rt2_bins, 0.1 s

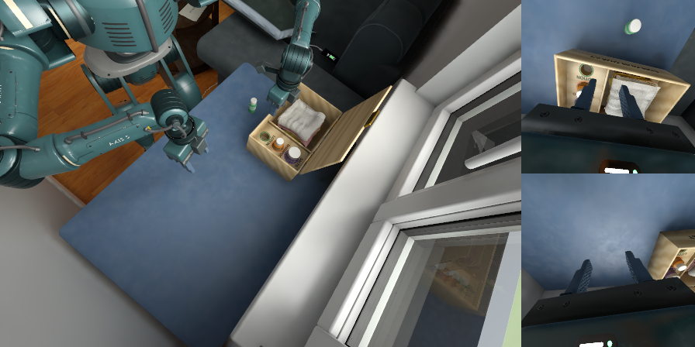R 452 -84 935, 20 8 -98, -38 93 0, 61. L 447 234 912, 0 1 -100, -21 98 1, 42. Base. Camera 693 -198 1576, -15 33 -93, 64 75 17

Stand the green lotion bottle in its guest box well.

0 128 128 128 128 128 128 114 113 130 126 128 128 128 162 128 128 128
